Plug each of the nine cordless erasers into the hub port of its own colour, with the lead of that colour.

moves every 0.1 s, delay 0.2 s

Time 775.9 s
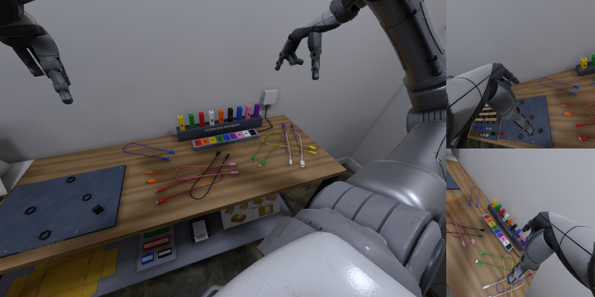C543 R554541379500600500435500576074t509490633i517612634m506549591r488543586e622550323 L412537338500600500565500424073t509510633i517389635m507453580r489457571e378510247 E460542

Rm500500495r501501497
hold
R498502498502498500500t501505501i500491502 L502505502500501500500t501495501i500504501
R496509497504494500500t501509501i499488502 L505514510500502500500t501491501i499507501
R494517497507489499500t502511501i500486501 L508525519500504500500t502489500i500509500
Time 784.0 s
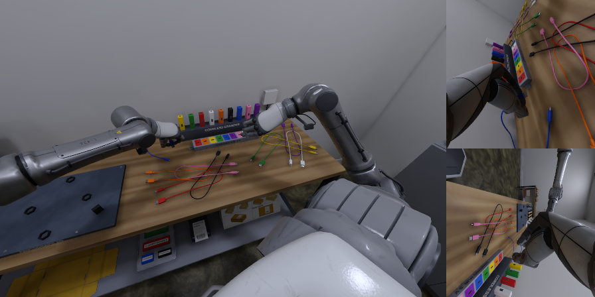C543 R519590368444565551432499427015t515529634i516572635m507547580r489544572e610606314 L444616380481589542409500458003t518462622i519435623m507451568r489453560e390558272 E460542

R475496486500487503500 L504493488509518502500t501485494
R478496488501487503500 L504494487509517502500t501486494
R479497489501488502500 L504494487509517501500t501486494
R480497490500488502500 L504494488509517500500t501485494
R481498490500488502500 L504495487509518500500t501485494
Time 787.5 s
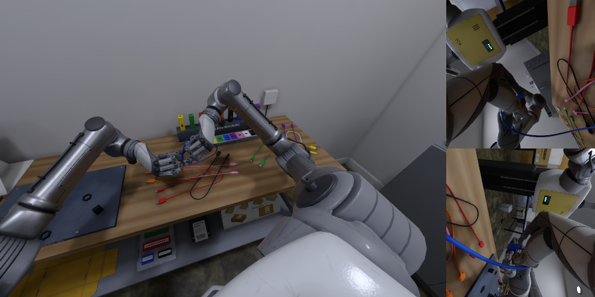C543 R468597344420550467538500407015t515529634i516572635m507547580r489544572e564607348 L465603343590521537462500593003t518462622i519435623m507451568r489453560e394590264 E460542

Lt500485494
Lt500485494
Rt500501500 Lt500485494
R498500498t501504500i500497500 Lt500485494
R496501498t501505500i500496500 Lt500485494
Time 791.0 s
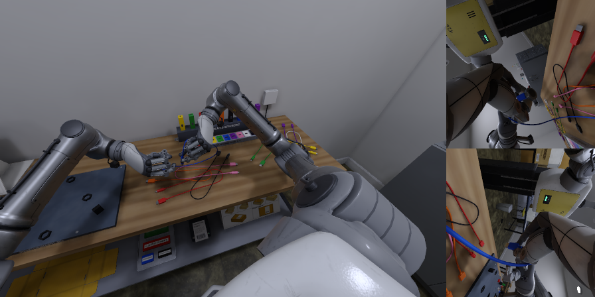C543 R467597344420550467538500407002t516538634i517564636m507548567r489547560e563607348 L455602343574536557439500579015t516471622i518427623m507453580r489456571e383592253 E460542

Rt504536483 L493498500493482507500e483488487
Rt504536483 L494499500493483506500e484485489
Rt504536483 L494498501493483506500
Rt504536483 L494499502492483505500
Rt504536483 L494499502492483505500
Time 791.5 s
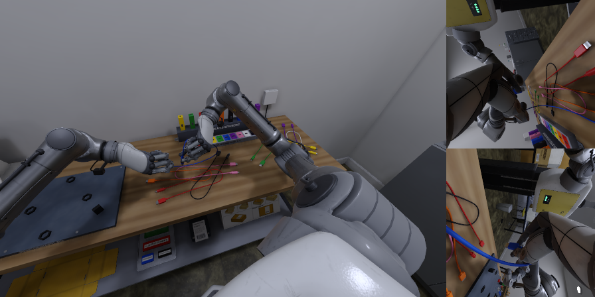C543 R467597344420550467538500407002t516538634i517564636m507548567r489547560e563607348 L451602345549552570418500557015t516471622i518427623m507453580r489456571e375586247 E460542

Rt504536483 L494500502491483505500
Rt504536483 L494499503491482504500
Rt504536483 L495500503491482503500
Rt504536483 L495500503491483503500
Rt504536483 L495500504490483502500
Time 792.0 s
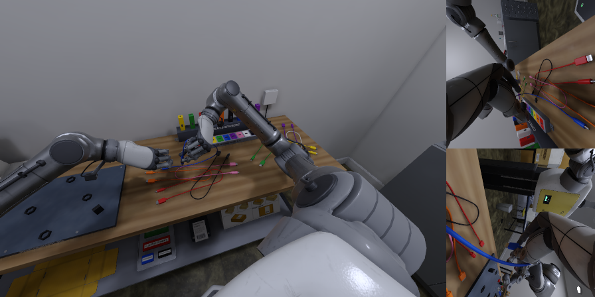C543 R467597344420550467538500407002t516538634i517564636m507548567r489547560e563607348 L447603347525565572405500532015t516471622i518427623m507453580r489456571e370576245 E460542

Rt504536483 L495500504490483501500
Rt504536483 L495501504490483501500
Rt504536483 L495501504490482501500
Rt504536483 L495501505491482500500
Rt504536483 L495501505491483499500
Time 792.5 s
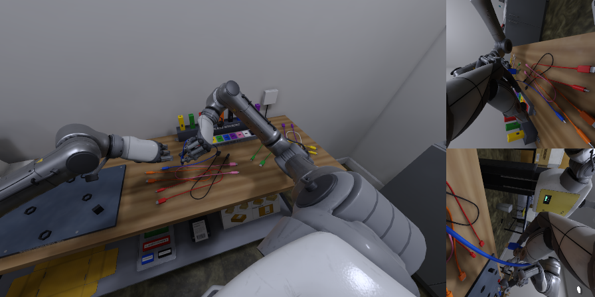C543 R467597344420550467538500407002t516538634i517564636m507548567r489547560e563607348 L443604350500579562400500499015t516471622i518427623m507453580r489456571e371570248 E460542

Rt504536483 L495501505490483498500
Rt504536483 L495501505490483498500
Rt504536483 L495501505491483498500
Rt504536483 L494502505491483497500
Rt504536483 L494502505491482496500
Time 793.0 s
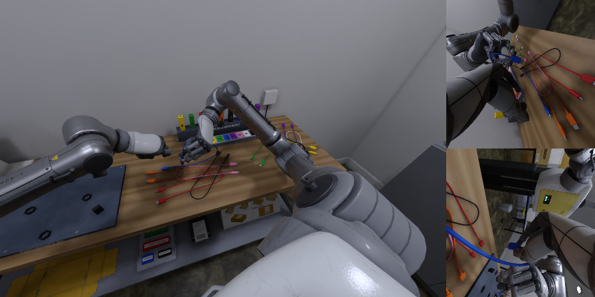C543 R467597344420550467538500407002t516538634i517564636m507548567r489547560e563607348 L441606352487588547404501472015t516471622i518427623m507453580r489456571e374569253 E460542

Rt504536483 L494502505491482496500
Rt504536483 L495502505492483496500
Rt504536483 L494503506492483495500
Rt504536483 L494503506492483494500
Rt504536483 L494503506493483494500
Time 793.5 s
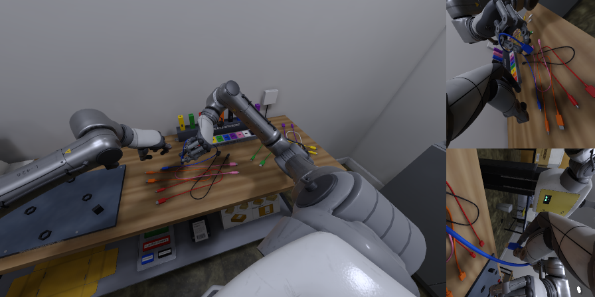C543 R467597344420550467538500407002t516538634i517564636m507548567r489547560e563607348 L437608355482595527417500444015t516471622i518427623m507453580r489456571e377570257 E460542

Rt504536483 L493503505494483494500e505500506
Rt504536483 L493504504494483493500
Rt504536483 L493504504494483492500
Rt504536483 L494504505494483492500
Rt504536483 L494504505495483492500
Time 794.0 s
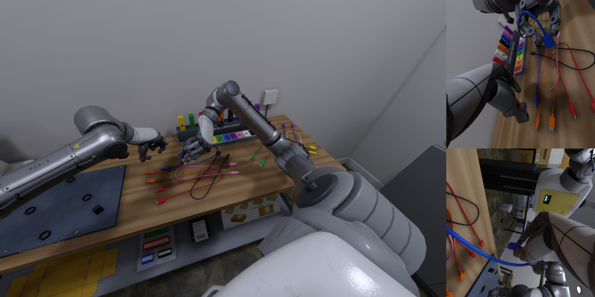C543 R467597344420550467538500407002t516538634i517564636m507548567r489547560e563607348 L434610357488599510438500422015t516471622i518427623m507453580r489456571e379571259 E460542

Rt504536483 L494505504496483492500
Rt504536483 L493506503496483491500
Rt504536483 L493506503497482491500
Rt504536483 L494506503497482491500
Rt504536483 L494507503498483490500
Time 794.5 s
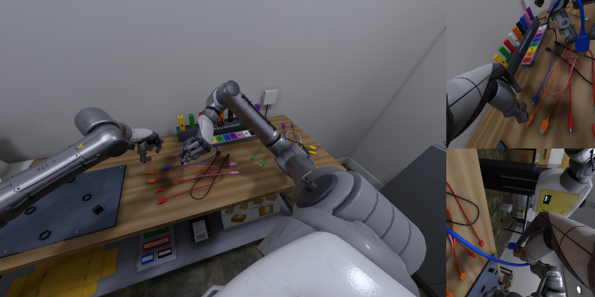C543 R467597344420550467538500407002t516538634i517564636m507548567r489547560e563607348 L431613360503600499464500407015t516471622i518427623m507453580r489456571e381576259 E460542

Rt504536483 L494506503498483490500
Rt504536483 L494508502499483490500
Rt504536483 L495508502500483491500
Rt504536483 L495509501500483490500
Rt504536483 L496509501501483490500
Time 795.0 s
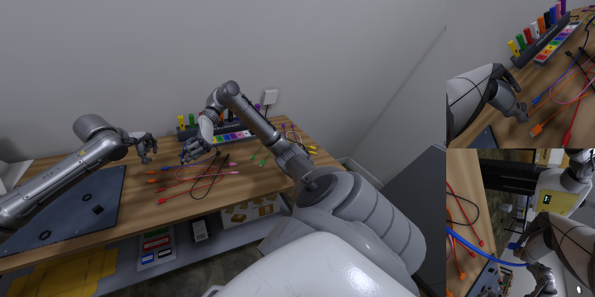C543 R467597344420550467538500407002t516538634i517564636m507548567r489547560e563607348 L429617362521598499494500400015t516471622i518427623m507453580r489456571e382584256 E460542

Rt504536483 L496511500502483490500
Rt504536483 L497513500502486492500
Rt504536483 L497515500501490495500
Rt504536483 L498512500501495498500
Rt504536483 L500506499500498499500
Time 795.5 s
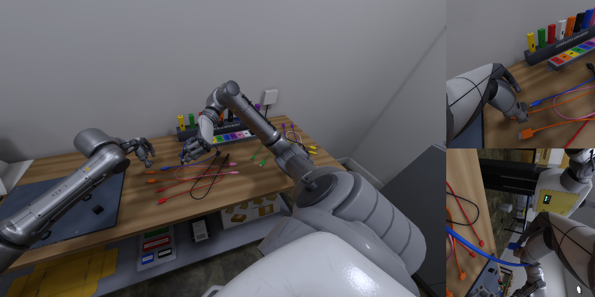C543 R467597344420550467538500407002t516538634i517564636m507548567r489547560e563607348 L428624364536593509523500403015t516471622i518427623m507453580r489456571e384595252 E460542

Rt504536483 L500501498
Rt504536483
Rt504536483
Rt504536483 L508507501501501500500t500497500i500503500
Rt504536483 L519519504501502501500i500502500
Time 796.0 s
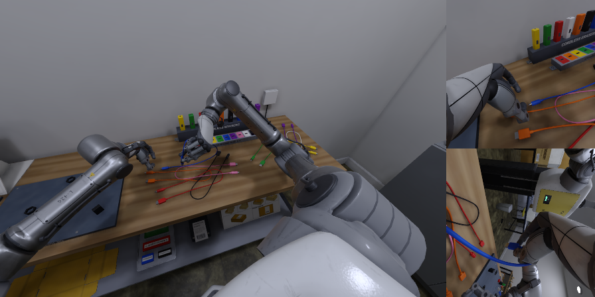C543 R467597344420550467538500407002t516538634i517564636m507548567r489547560e563607348 L427626364537593509525500403014t516471622i518427623m507453580r489456571e385596252 E460542

Rt504536483 L520527504500502501500t500492498i501507498m500500498r500500498
Rt504536483 L511525502t500499500i500502500m500499500r500500501e510509503
Rt504536483 L502519499t500496499i500504499r500500499
Rt504536483 L499513498t500502501i500498501r500500501
Rt504536483 L500507499
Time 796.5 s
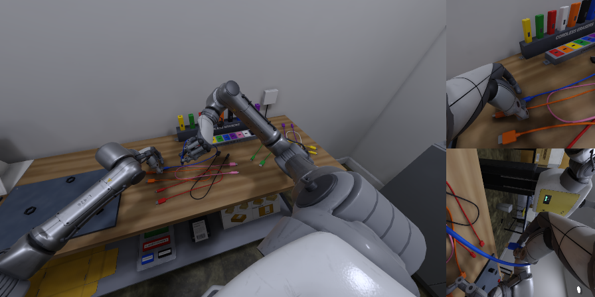C543 R466597344420550467538500407002t516538634i517564636m507548567r489547560e563607348 L433637365536593508523500403007t517466622i518432623m507453579r489457571e389601253 E460542

Rt504536483 L500503499
Rt504536483 L500502499t500503501
Rt504536483
Rt504536483
Rt504536483 Lt499503501
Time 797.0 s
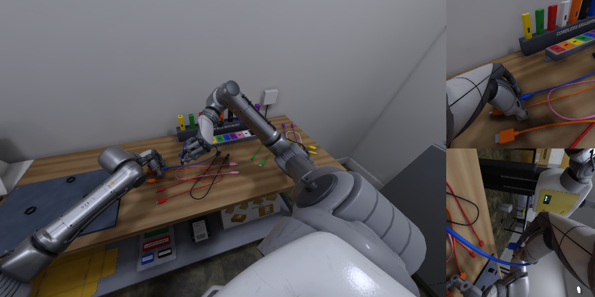C543 R466597344420550467538500407002t516538634i517564636m507548567r489547560e563607348 L433639366536593509523500403009t517466621i518430623m507452580r489456571e390602253 E460542

Rt504536483
Rt504536483 Lt499504502
Rt504536483
Rt504536483 Lt500502501i500501500
Rt504536483 Lt500497501i500504501
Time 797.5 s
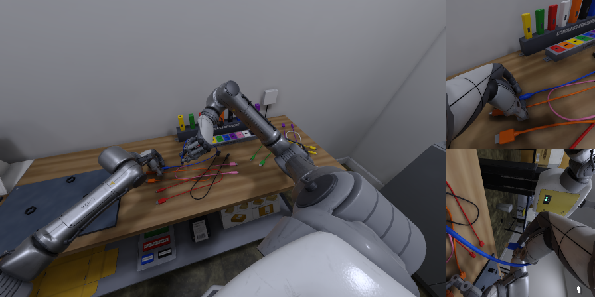C543 R466597344420550467538500407002t516538634i517564636m507548567r489547560e563607348 L433639366536593508523500403009t517467622i518430623m507452580r489456571e390602253 E460542

Rt504536483 Lt501496501
Rt504536483 Li500505500
Rt504536483 Lt501495500i501505500
Rt504536483 Lt501495500i501505500
Rt504536483 Lt501495500i501505500
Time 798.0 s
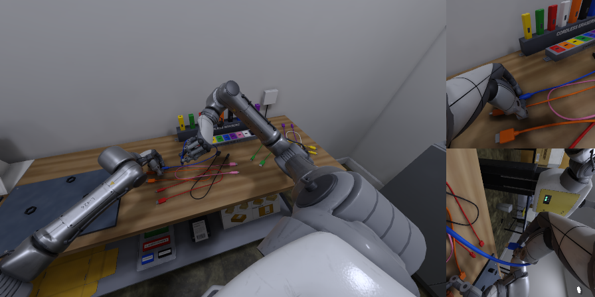C543 R466597344420550467538500407002t516538634i517564636m507548567r489547560e563607348 L433639366536593509523500403003t517464622i519436624m507453580r489456571e390602253 E460542

Rt504536483 Lt500499499i500501499
Rt504536483 Lt500495498i500505498m500500499r500500499
Rt504536483 Lt501492498i501507497m500500496r500500497
Rt504536483 Lt501491498i501508497
Rt504536483 Lt501491498m500500497r500500497
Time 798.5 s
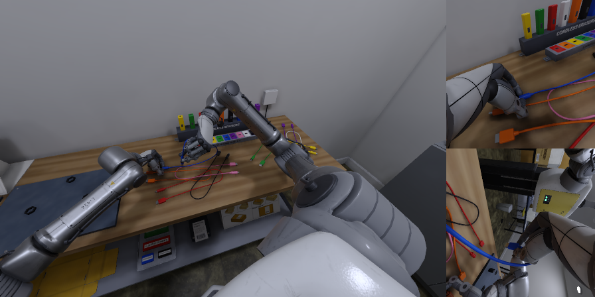C543 R466597344420550467538500407002t516538634i517564636m507548567r489547560e563607348 L433639366536593509523500403000t518462622i519439623m507452577r489456569e390602253 E460542

Rt504536483 Lt501491498m500500497r500500497
Rt504536483 L500500499t501491498m500500497r500500497
Rt504536483 L499499499t501492497m500500497r500500497
Rt504536483 L494498497499500504500t501492497m500500497r500499497
Rt504536483 L487498495498500510500
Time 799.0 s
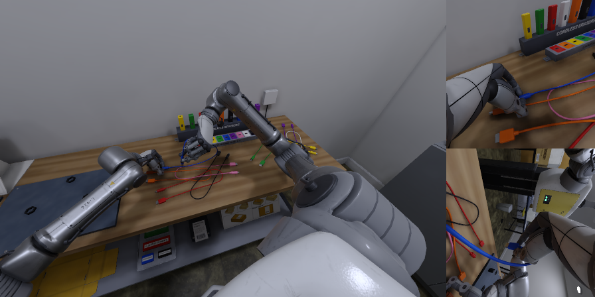C543 R466597344420550467538500407002t516538634i517564636m507548567r489547560e563607348 L433639366536593508523500403000t518461622i519439624m507452572r489456565e390602253 E460542

Rt504536483 L482497494498500513500t501492497m500500497r500499497
Rt504536483 L481498493497499513500t500494498i501505497m500500497
Rt504536483 L481498493497499513500t500496499i500503498m500499499r500499499
Rt504536483 L482498494497499513500m500500501r500499501
Rt504536483 L482499494497500514500m500500502r500500502
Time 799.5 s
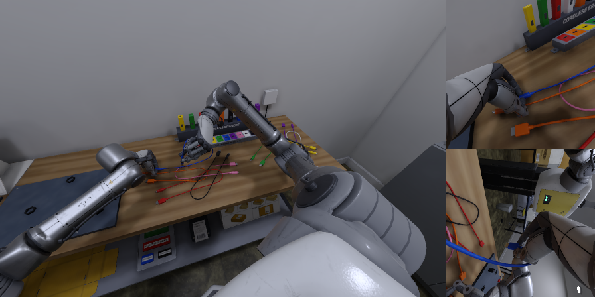C543 R466597344420550467538500407002t516538634i517564636m507548567r489547560e563607348 L423638363515599504524501403000t518461622i519438624m507452569r489455561e387598254 E460542

Rt504536483 L483499494497500513500i501504499m500500502
Rt504536483 L488499495498500509500
Rt504536483 L495500497
Rt504536483
Rt504536483
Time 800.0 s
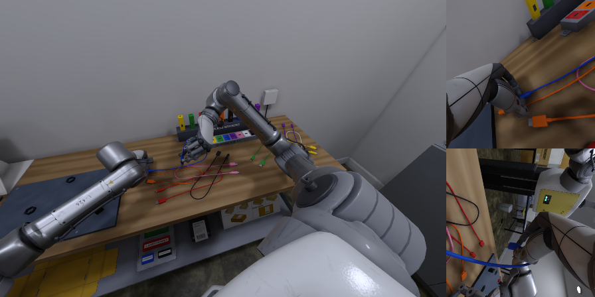C543 R467597344420550467538500407002t516538634i517564636m507548567r489547560e563607348 L417639361500600501524501403000t518461622i519438624m507452571r489455563e386594254 E460542

Rt504536483
Rt504536483 L500500499m500501501r500500501
Rt504536483 Lt500496499
Rt504536483 Lt500498499i500502498m500501503r500501502
Rt504536483 L500501499t499503500i499497500m499500505r500501505
Rt504536483 L500502499t499506500i499493500m499500507r500501506
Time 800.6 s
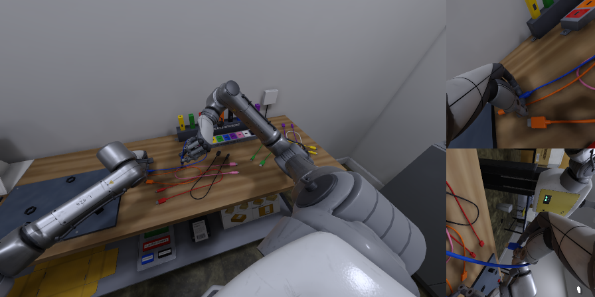C543 R467597344420550467538500407002t516538634i517564636m507548567r489547560e563607348 L417639361500600501524501403000t518461622i519438624m507453572r489455564e386594255 E460542

Rt504536483 Lt499506500i499493500r500501505
Rt504536483 Lt499506500i499493500
Rt504536483 Lt499505501i499495501m500500502
Rt504536483 Lt499504501i499496501m500500501
Rt504536483 L500500498
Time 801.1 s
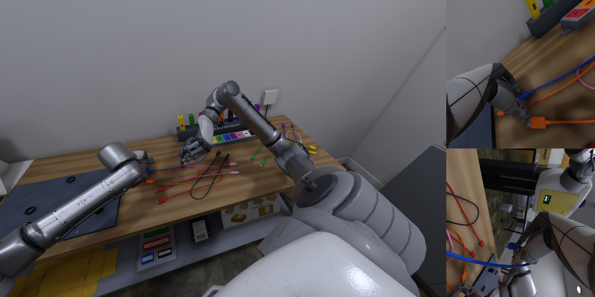C543 R466597344420550467538500407002t516538634i517564636m507548567r489547560e563607348 L417639361500600501524501403009t517467621i518431623m506453579r489457571e386594255 E460542

Rt504536483
Rt504536483 Li499498501
Rt504536483
Rt504536483 Lt500500501i500499501
Rt504536483 Lt500496501i500504501
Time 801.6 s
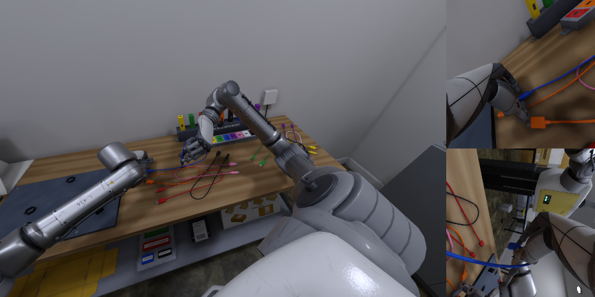C543 R466597344420550467538500407002t516538634i517564636m507548567r489547560e563607348 L417639361500600501524501403011t516469622i518429623m506453580r489457571e386594255 E460542

Rt504536483 Lt501495500
Rt504536483 Lt501494500i501505500
Rt504536483 Lt501494500i501506500
Rt504536483 Lt501494500
Rt504536483 Lt501494500i500505500
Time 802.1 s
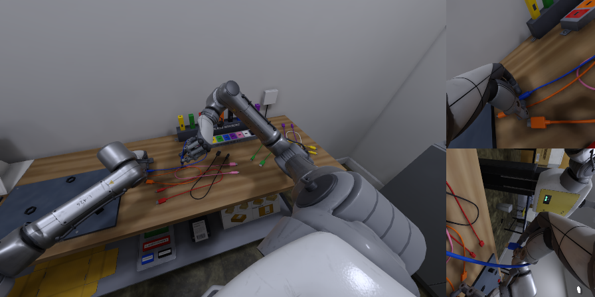C543 R466597344420550467538500407002t516538634i517564636m507548567r489547560e563607348 L417639361500600501524501403004t517464623i519434624m506453580r489457571e386594255 E460542

Rt504536483 Lt501494500i500505500
Rt504536483 Lt501495498i501504498
Rt504536483 Lt501488495i502511495m500500497r500499498
Rt504536483 Lt502483493i503516492r500500497
Rt504536483 Lt502482493i503517492m500500496r500500497
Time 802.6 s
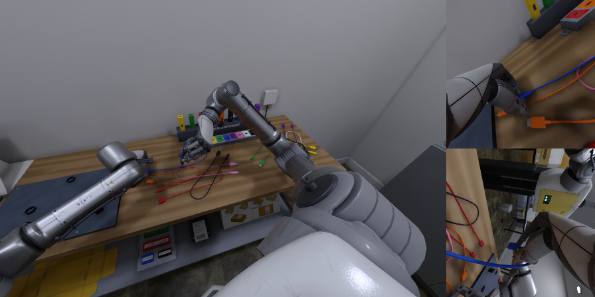C543 R466597344420550467538500407002t516538634i517564636m507548567r489547560e563607348 L417639361500600501524501403000t518460623i519437624m507453579r489457570e386594255 E460542

R501499500500501500500t504536483 L500500499t502483493m500500497r500500497
R507501509499504499500t504536483 L500495499t502483493m500500497r500500497
R515504520499507499500t504536483 L501489499t502483493m500500497r500500497
R524506531499512499500t504536483 L504478499t502483493m500500497r500499497e497487506
R528507537500515498500t504536483 L506469499500499499500t502484493m500500497r500499497
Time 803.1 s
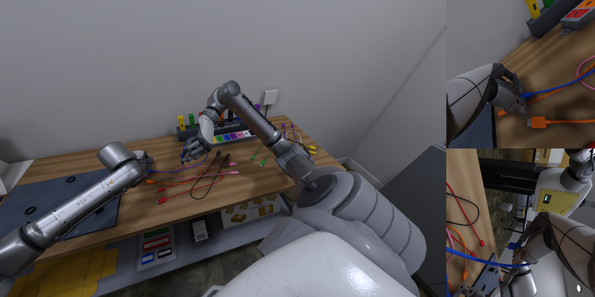C543 R468598347419551470534499406002t516538634i517564636m507548567r489547560e566607347 L417638361500600500524501403000t518459622i524439624m507453574r489456566e386594255 E460542

R529507539500518497500t504536483 L508466498502498493500t502484493m500500497r500499497
R527507537499519497500t504536483 L509469498504496486500t502484493m500500497
R524507534499519497500t504536483 L510474498505495482500t502484493m500499498r500499498
R522507532499519497500t504536483e523496490 L512477498505495481500t502484493m500499498
R520507529499519498500t504536483 L514480498506496481500t502484493m500498499r500498499
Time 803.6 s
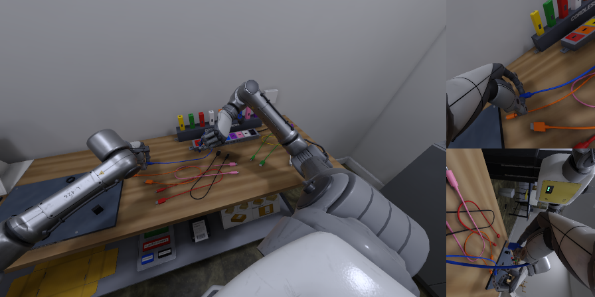C543 R482602367416553492507496400002t516538634i517564636m507548567r489547560e580605342 L421624361512599504528501404000t518459622i524439624m507453569r489455561e383590254 E460542

R519507527499520498500t504536483 L515481498507496481500t502484493
R518506525499520497500t504536483 L516483498507495482500t502484493
R516506523499519497500t504536483 L518485498507495482500t502484493
R514506521500519497500t504536483 L520486498507495482500t502484493
R513506521500519497500t504536483 L521487498507495482500t502484493
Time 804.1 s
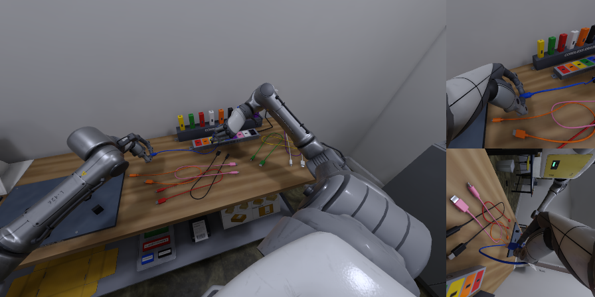C543 R493607384421558521470494405002t516538634i517564636m507548567r489547560e590605336 L431613361545587519537501407000t518459622i524439624m507451568r489453560e384599250 E460542

R512506519499520498500t504536483 L523488498508495482500t502484493
R511507518499520498500t504536483 L525489498509495482500t502484493e518527492
R509507517499519497500t504536483 L528489498509495482500t502484493
R508506517499519497500t504536483 L531489498509495482500t502484493
R507507516499520497500t504536483 L535490498510495482500t502484493e526527495
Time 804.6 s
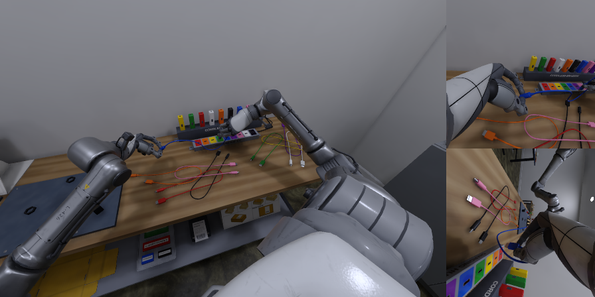C543 R499611396436562545439494421002t516538634i517564636m507548567r489547560e595606331 L444606362567566534545500411000t518459622i524439624m507451568r489453560e393612246 E460542

R507507515500520498500t504536483 L537490498510496483500t502484493e521520496
R505507514500519498500t504536483 L535492498508496486500t502484493e516513498
R504507513499519497500t504536483 L531493499507497489500t502484493e514509501
R503508513499519497500t504536483 L526495499505498492500t502484493e515509501
R501509512499519498500t504536483 L520497499504499494500t502484493e517511501
